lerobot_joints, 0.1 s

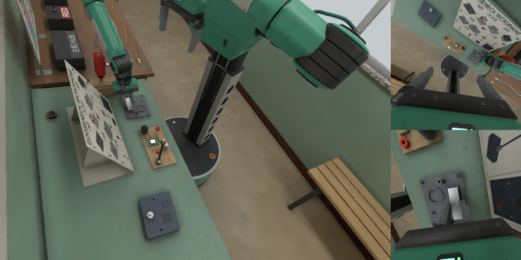R joints 71 44 -125 110 -121 42 15, 393 -191 38, -4 20 -98, 90 -42 -13, 24. L joints 108 28 -82 118 111 -96 93, 421 53 536, 0 0 -100, 0 -100 0, 110. Torso joints 785. Base. Camera 901 433 866, -60 -27 -76, -64 73 25
{"right_j1.pos": 70.8, "right_j2.pos": 44.1, "right_j3.pos": -124.8, "right_j4.pos": 110.3, "right_j5.pos": -120.9, "right_j6.pos": 42.1, "right_j7.pos": 15.4, "right_grip.pos": 22, "left_j1.pos": 107.8, "left_j2.pos": 28.1, "left_j3.pos": -82.3, "left_j4.pos": 118.4, "left_j5.pos": 111.5, "left_j6.pos": -96.3, "left_j7.pos": 92.6, "left_grip.pos": 100, "t1.pos": 784.7, "forward.pos": 0.0, "left.pos": 0.0, "turn_left.pos": 0.0}

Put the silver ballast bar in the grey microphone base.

{"right_j1.pos": 70.7, "right_j2.pos": 44.0, "right_j3.pos": -124.7, "right_j4.pos": 110.1, "right_j5.pos": -121.1, "right_j6.pos": 42.0, "right_j7.pos": 15.3, "right_grip.pos": 1, "left_j1.pos": 107.8, "left_j2.pos": 28.1, "left_j3.pos": -82.4, "left_j4.pos": 118.4, "left_j5.pos": 111.5, "left_j6.pos": -96.3, "left_j7.pos": 92.6, "left_grip.pos": 100, "t1.pos": 784.8, "forward.pos": 0.1, "left.pos": -0.2, "turn_left.pos": 0.0}
